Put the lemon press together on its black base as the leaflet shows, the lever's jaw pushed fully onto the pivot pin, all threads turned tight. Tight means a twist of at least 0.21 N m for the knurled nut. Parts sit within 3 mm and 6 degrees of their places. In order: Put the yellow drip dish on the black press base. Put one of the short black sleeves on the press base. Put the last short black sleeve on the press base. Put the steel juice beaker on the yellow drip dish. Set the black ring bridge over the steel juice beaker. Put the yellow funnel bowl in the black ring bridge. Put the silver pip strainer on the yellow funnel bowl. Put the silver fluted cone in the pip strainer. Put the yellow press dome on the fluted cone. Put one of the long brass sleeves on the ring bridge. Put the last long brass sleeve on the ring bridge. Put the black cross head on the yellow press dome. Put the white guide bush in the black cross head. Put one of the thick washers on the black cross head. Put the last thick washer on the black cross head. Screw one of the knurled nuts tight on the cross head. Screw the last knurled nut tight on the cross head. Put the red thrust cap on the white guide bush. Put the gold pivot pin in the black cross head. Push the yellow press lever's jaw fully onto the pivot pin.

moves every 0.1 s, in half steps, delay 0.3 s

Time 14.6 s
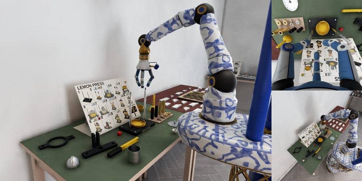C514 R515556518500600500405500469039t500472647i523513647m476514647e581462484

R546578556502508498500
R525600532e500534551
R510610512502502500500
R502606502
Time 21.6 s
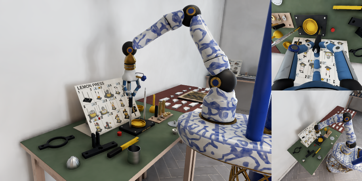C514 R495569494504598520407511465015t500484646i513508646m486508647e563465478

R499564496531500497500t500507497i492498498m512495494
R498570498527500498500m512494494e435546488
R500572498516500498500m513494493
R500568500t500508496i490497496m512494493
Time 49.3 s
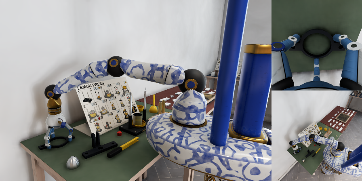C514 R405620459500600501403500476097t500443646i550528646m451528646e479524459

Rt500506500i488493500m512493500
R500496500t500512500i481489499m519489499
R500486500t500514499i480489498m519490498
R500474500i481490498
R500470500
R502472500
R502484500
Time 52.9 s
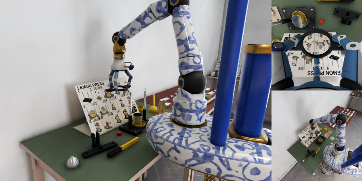C514 R482555496499600500406499466093t500444646i548526647m453527647e546456460

R555510527500498498500
R524520514
R507516505
R502506502
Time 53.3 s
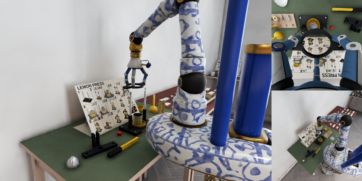C514 R503554506499600500407499464093t500444646i548526647m453527647e553453453

hold
hold
hold
R500512500500502498500
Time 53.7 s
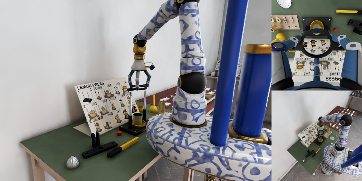C514 R506557508500600500407500463093t500444646i548526647m453527647e553454454

R502524498
R502530500
R502532500e502506525
R500536500
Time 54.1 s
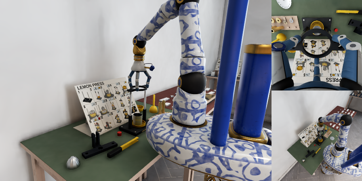C514 R506559508501600500407501464093t500444646i548526647m453527647e553454455

R500542500
R500558498
R500574500
R502582500
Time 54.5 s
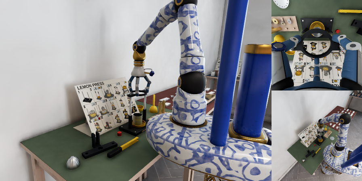C514 R506567508501600500407501464093t500445646i548526647m453527647e553455460

R500582500i481490498m518490498
R500566500
R502546500
R502532498
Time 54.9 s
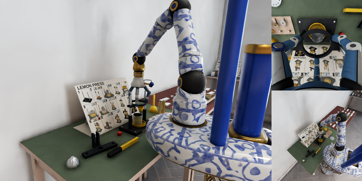C514 R506583508501600500407501464093t500445646i548527647m453528647e550460471

R500524500
R500512500
hold
hold
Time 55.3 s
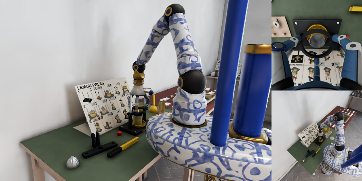C514 R506593508501600500407501464093t500445646i548527647m453527647e546464479

hold
Rt500506500i490495500m509495500
Rt500501500i500500501m500500501
R500498500t500499500i501500500m499500500
R500494500t500498500i501501500m499501500
R500478500t500498500i501501500m499501500
R500456500t500498500i502501500m498501500
R500430500t500495500i504503500m495503500
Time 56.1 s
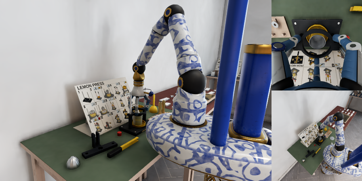C514 R506594508501600500407501464097t500443646i550528647m452528647e545465480

R500408500
R500394500
R501390504
R500396528
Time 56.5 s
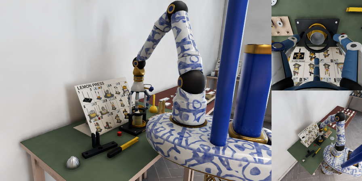C514 R506585508501600501407501464102t500440646i552529647m449530647e548461473

R499412557
R501456587498502500500
R502496608
R503522616500502500500e501542599
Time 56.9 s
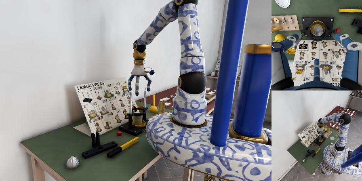C514 R506562510500600501407501464108t500437646i554531647m447531647e553455459

R503530616502502500500
R503532614502502500500
R503534616502502500500
R503536616502504500500
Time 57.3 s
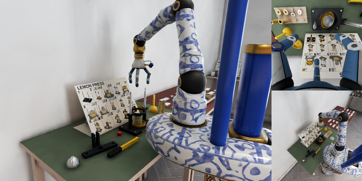C514 R507558531501600499406500465108t500437646i554531647m446531647e553460474

R503536614
R503540614
R502548609502502500500
R502568593
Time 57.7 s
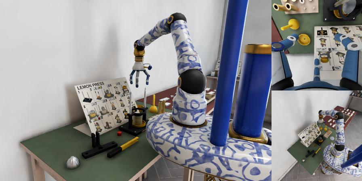C514 R507565556500600499406500467108t500437646i554531647m446531647e551474493

R503588573504502501500
R501606547
R500614524
R500610510
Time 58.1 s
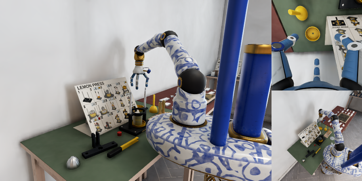C514 R508575578500600498405500468108t500437646i554531647m446531647e545494509

R500598502
R500572500
R500546500
R500524500
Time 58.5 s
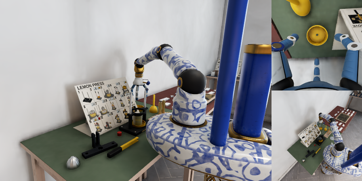C514 R508598585500600499405500468108t500437646i554531647m446531647e543510515

hold
hold
hold
hold
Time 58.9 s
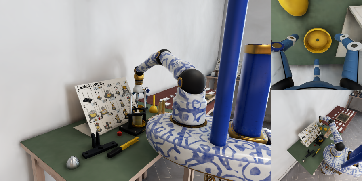C514 R508609585500600500405500468108t500437646i554531647m446531647e542516517

R498514500t500509500i497498499m503498499
R496526497
R496530497t500506500i496498500m504498500
R498524498t500501500i495497500m505497500
R500514500t500499500i495497500
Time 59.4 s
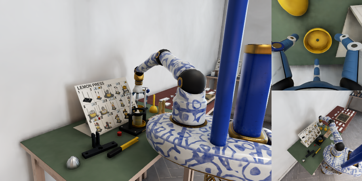C514 R508611585500600500405500468105t500440647i553530647m447531647e542517517

Rt500501500i495498500m504497500
Rt500502500i495498500m504497500
Rt500503500i495497500m504497500
Rt500499500i499499500m501500500
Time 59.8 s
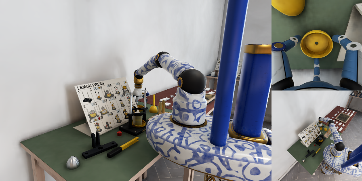C514 R508616584500600500405500468093t500445647i547527646m453528646e541520517

Rt500503500i494496500m507497500
R500498500t500508500i488493499m513493499
R500486500t500512499i484492498m516491498
R500474500
R500470500
R500474500
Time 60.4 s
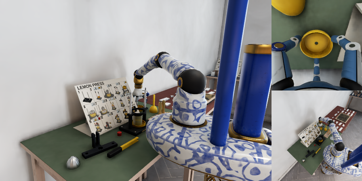C514 R508616584500600500405500468088t500446647i545525647m455526647e541520517

R500484498498500500500
hold
hold
hold
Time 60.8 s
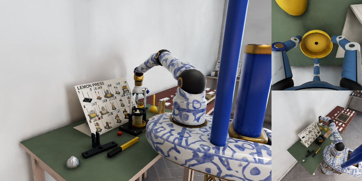C514 R508610584500600500405500468087t500447646i544525646m455525647e541516517

R500480500
R500456500
R500426500e512462490
R500404498
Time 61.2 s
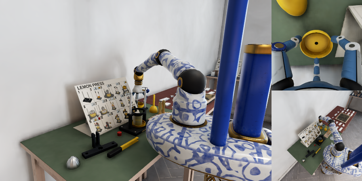C514 R508609584500600500405500468087t500447646i544525646m455525647e541516517

R502388498
R501384496
R499384482
R499390464
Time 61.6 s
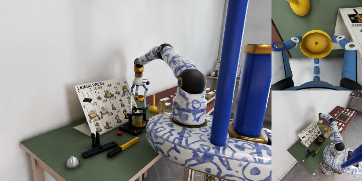C514 R508592584500600500405500468087t500447646i544525646m455525647e543508515

R500410435
R498432409500498500500
R498452392
R499466385498498500500
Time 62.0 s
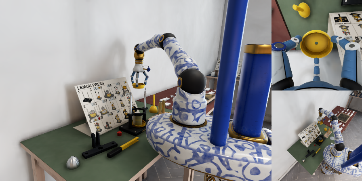C514 R508568579500600500405500468087t500447646i544525646m455525647e545494509

R498474382
R498476380498498500500e521436418
R498476380498496498500
R498476382
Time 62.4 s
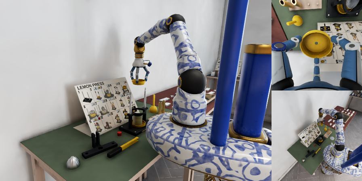C514 R507558556500600501406500467087t500447646i544525646m455525647e550473492

R498478380498498500500
R498486382
R498518394498498500500
R497556413
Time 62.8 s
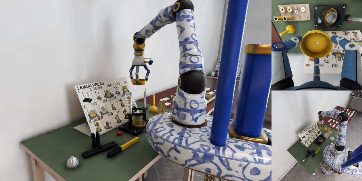C514 R506552530501600502406501465087t500447646i544525646m455525647e553460473

R500590447496498499500
R501608478
R499608496m514491498
R498596500
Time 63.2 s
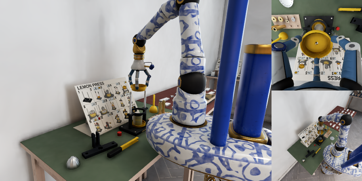C514 R506559509501600502407501464087t500447646i544525646m455525647e553454456

R500572498
R500546500
R502522500
hold
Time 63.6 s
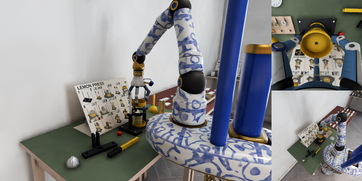C514 R506582507501600500407501464087t500447646i544525646m455525647e550459470

hold
hold
hold
R500510500
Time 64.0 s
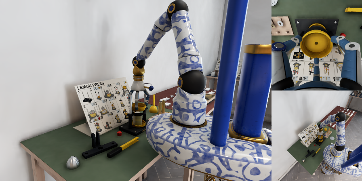C514 R506586507501600500407501464087t500447646i544525646m455525647e548461474

R502522498502500502500
R502526500
R500524500
R500514498
R500504498
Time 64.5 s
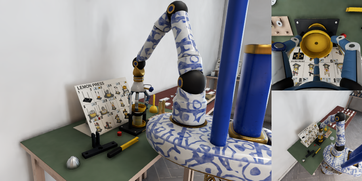C514 R506588507500600501407500464087t500447646i544525646m455525647e547462475

Ri486491498
hold
Rt500508500i490494499m511493499
Rt500503500i496498500m504498500
